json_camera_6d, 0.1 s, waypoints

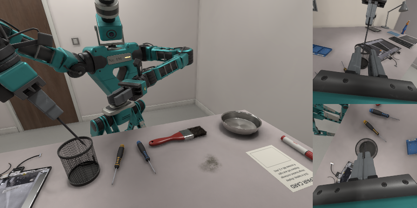R -239 18 367, 29 69 66, 80 21 -57, 5. L -137 -15 520, -50 46 -73, -86 -16 49, 21. Camera 369, -7 -91 -41
{"right": {"position": [-0.239, 0.018, 0.367], "rotation": [0.530, -0.693, 0.489, 0.798, 0.211, -0.565], "gripper": 0.005}, "left": {"position": [-0.137, -0.015, 0.520], "rotation": [-0.110, -0.873, -0.474, -0.859, -0.157, 0.488], "gripper": 0.021}}

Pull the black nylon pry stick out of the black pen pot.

{"right": {"position": [-0.230, -0.025, 0.365], "rotation": [0.527, -0.663, 0.531, 0.809, 0.201, -0.552], "gripper": 0.000}, "left": {"position": [-0.137, -0.014, 0.520], "rotation": [-0.109, -0.873, -0.475, -0.859, -0.157, 0.487], "gripper": 0.021}}
